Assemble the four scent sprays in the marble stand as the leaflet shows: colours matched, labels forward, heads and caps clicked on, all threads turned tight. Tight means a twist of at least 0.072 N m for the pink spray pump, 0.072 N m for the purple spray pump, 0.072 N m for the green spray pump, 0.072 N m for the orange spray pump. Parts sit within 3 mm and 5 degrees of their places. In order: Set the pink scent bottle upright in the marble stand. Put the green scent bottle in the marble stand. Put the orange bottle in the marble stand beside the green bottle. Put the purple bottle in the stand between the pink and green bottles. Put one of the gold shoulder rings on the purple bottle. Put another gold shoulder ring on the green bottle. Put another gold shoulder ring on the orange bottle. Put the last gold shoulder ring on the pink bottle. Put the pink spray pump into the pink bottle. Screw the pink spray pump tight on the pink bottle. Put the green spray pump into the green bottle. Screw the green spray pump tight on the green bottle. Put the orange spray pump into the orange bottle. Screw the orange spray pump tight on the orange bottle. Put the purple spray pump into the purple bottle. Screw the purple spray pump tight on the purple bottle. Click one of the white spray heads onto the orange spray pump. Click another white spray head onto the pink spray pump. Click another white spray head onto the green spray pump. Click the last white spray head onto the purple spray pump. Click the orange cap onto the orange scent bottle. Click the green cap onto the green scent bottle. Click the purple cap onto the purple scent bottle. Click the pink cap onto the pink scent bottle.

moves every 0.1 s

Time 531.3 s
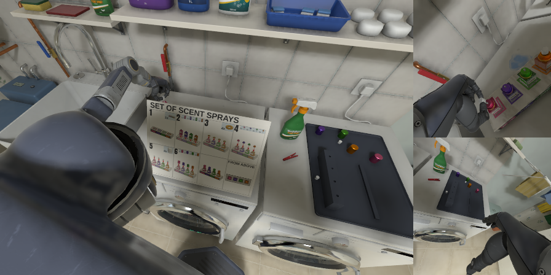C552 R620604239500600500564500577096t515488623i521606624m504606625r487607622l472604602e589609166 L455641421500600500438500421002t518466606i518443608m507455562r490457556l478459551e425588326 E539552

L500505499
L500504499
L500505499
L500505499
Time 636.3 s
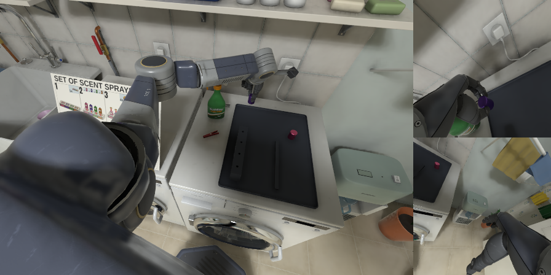C552 R620605238500600500564500577096t515488623i521606624m504606625r487607622l472604602e588609167 L554619399500600500486500401020t515471624i524437625m506436626r490458557l478459552e473565350 E539552

L500457466500513500500e484480501
L503458466499513500500r500499499e489479499
L506458466499511501500
L510459465499509501500
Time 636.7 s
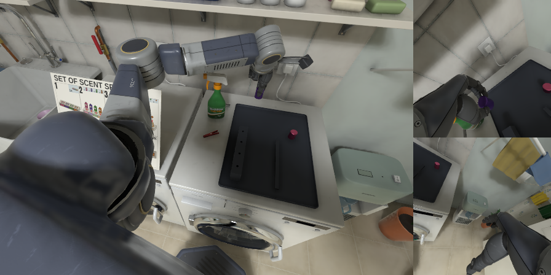C552 R620604239500600500564500577096t515488623i521606624m504606625r487607622l472604602e589609167 L555600384500600501468501405019t514471624i525438625m507436626r490457556l478458551e468555351 E539552

L513460465499508500500
L515461465499507500500e512480499
L517462465500506500500e516478498
L518463465500505500500e521477496
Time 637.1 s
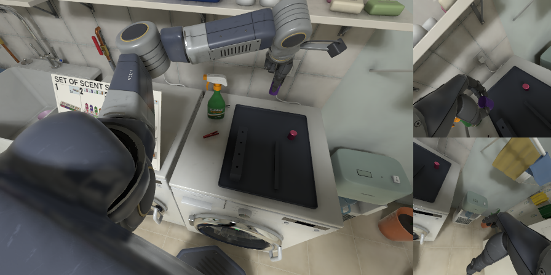C552 R620605238500600500564500577096t515488623i521606624m504606625r487607622l472604602e588610167 L562584369500600501458500409019t514471624i525438625m507436626r490457556l478458551e472547350 E539552

L518466468499503500500t506465485
L518470472499502500500
L515476478500502500500
L510483484
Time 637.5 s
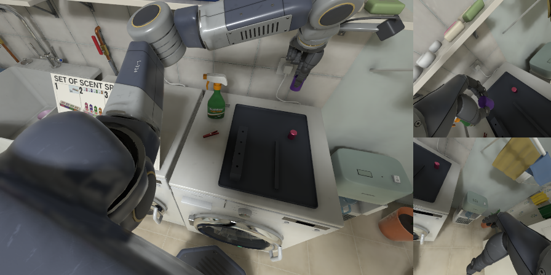C552 R620605239500600500564500577096t515488623i521606624m504606625r487607622l472604602e588609167 L569570357500600500454500411019t515472624i525438625m507436625r490457556l478458551e482539348 E539552

L505489490
L501495495t505472489i496514494m499515493r500499500
Lt504475491i496513495m499513494
hold
